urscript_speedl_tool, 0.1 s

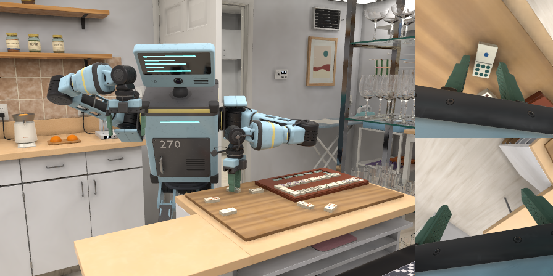R -299 208 1235, 0 100 0, 100 0 -2, 110. L 106 438 1284, 1 100 0, 51 0 86, 43. Base. Camera 470, 0 18 98, 100 1 0

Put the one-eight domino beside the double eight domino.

speedl(in_tool([0.000, 0.000, 0.000, 0.00, 0.00, 0.00]), a=5) # right
rq_move(0) # right
speedl(in_tool([-0.001, -0.002, 0.006, 0.00, 0.00, 0.00]), a=5) # left
rq_move(156) # left
set_base([0.000, 0.000, 0.00])
